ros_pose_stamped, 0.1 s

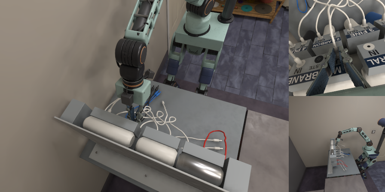R 699 -52 347, 34 0 -94, 0 100 0, 13. Base. Camera 858 149 948, -38 -30 -87, -40 90 -14
pose: {position: {x: 0.6988, y: -0.0518, z: 0.3469}, orientation: {x: -0.002, y: 0.985, z: 0.002, w: 0.170}}
gripper: {position: 0.0126}
base: {forward: 0.0000, left: 0.0000, turn_left: 0.000}

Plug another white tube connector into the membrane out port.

pose: {position: {x: 0.7062, y: -0.0524, z: 0.3469}, orientation: {x: -0.001, y: 0.981, z: 0.002, w: 0.194}}
gripper: {position: 0.0000}
base: {forward: 0.0001, left: 0.0000, turn_left: 0.000}
